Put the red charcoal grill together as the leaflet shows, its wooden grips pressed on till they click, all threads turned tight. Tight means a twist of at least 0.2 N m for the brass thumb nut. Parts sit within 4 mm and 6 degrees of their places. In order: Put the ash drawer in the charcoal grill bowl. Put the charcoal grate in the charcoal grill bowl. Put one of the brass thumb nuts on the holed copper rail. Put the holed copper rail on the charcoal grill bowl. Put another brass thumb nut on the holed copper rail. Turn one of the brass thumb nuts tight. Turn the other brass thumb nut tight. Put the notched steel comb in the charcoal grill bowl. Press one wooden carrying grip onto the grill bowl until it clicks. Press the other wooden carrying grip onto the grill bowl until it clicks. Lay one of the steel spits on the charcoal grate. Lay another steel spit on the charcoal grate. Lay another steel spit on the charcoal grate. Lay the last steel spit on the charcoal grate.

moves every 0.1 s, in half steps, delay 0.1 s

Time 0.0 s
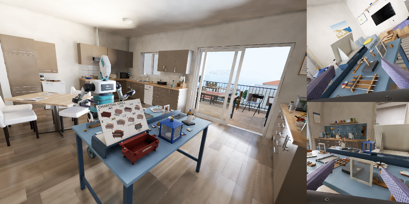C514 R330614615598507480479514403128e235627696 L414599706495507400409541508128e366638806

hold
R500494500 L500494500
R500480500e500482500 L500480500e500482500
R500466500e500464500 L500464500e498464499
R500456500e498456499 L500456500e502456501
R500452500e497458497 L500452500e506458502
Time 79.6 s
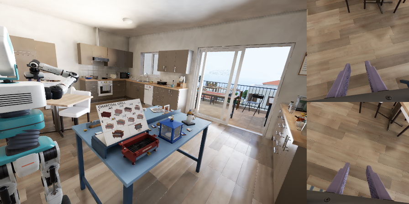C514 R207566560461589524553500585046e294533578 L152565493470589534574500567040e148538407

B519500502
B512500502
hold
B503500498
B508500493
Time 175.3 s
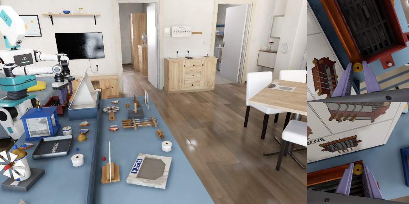C520 R326632613500600500461500408025e253565599 L314632672500600501404500528026e283562740

R501500502498606501500 L503498497498608501500
R501500502498606501500 L504498499498608501500
R501500502500606500500 L504498499500606500500
R500500500500606500500 L504498499500606500500
R500500500500606500500e502494499 L504498499500608500500
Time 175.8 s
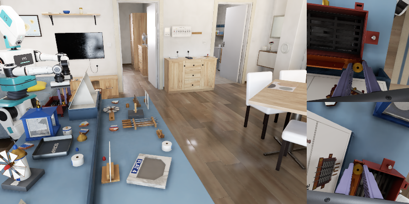C520 R326632613500600500403500475025e253565599 L315632672500600500464500593026e283562740

R500500500500606500500 L502498499500608500500
R500498500500606500500 L502498499500608500500
R500498500500606500500 L502498499500606500500
R500498500500596500500 L502498499500596500500
R501498502500556500500 L502498501499556498500
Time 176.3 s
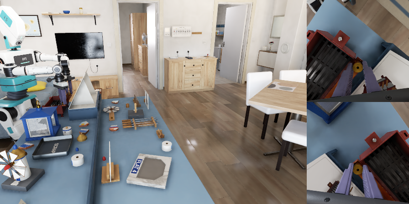C520 R326632613500600500428500569025e253564599 L315632672500600501561500579026e283562739

R501498502500518500500 L504498501499518498500
hold
hold
L500500500500500500500
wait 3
R501498502500500500510 L500500500500500500510
R501498502500500500509 L500500500500500500507
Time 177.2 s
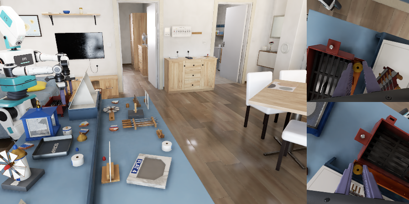C520 R326632613500600500447500585025e253565599 L314632672500600500579500561026e283562740

hold
hold
hold
hold
R499502498500494500500 L500500500500494500500
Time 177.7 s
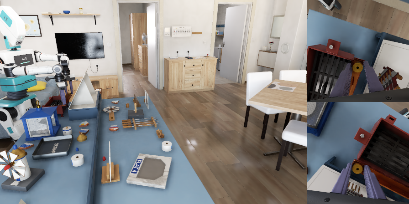C520 R327632614500600500447500585034e253564599 L315632672500600500579500561033e283562740

R499502498500458500500 L502500499500458500500
R499500498500418500500 L502498501500416500500
R500500500500400500500 L502498499500398500500
R500500500500396500500 L500500500499394498500
R500500500500394500500 L500500500499394498500
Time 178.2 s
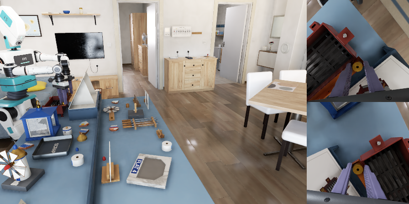C520 R326632613500600500408500538034e253564599 L315632672500600501528499596033e283562739

R500500500500394500500 L501500502500394500500
R500500500500394500500 L500500500498394501500
R500500500500394500500 L499500498498396501500
R500500500500394500500 L500500500500394500500
R500500500500394500500 L500500500500394500500
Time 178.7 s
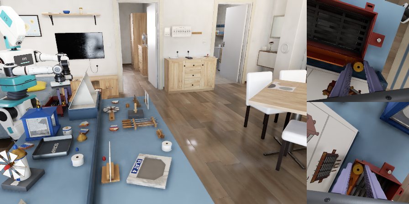C520 R326632613499600500419499441034e253564599 L315632672500600500433500574033e283562740

R500500500500394500500 L500500500500394500500
R500500500502394499500 L500500500500394500500
R500500500502394499500 L500500500500394500500
R500500500500394500500 L500500500499394498500
R500500500500394500500 L500500500499396498500
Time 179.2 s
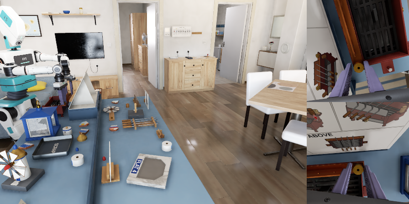C520 R326632613500600500507500400034e253564599 L315632672500600501402500482033e283562739

R500500500500394500500 L500500500500396500500
R500500500500396500500 L500500500500394500500
R500500500500396500500 L500500500500394500500
R500500500500394500500 L500500500499394498500
R500500500500394500500 L500500500499394498500
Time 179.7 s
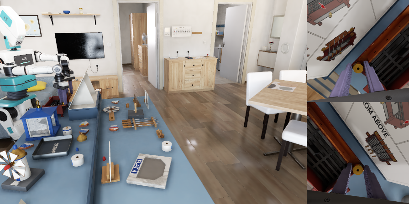C520 R326632613500600500588500453034e253564599 L315632672500600501463501407033e283562739

R500500500501394502500 L500500500500394500500
R500500500501394502500 L500500500500394500500
R500500500500394500500 L500500500500394500500
R500498500500394500500 L500500500500394500500
R500498500500394500500 L500500500500394500500
